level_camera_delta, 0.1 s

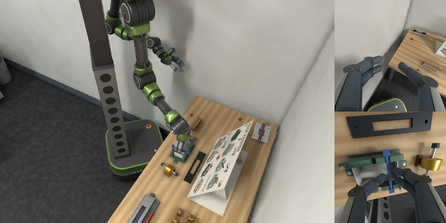R 88 1157 793, -8 99 -12, -50 -15 -85, 16, tips 0 -17 146, 12 16 147, -12 16 147. L 100 990 1295, 82 57 -6, -7 0 -100, 34, tips 0 26 145, 12 -25 147, -12 -25 147. Base. Camera 1229, 1 74 68, 100 -1 0

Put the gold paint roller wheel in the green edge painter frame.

R497468496498507498531t500484500i500516500m500517500 L500500500500500500501t500500500i500500500m500500500 B500500500
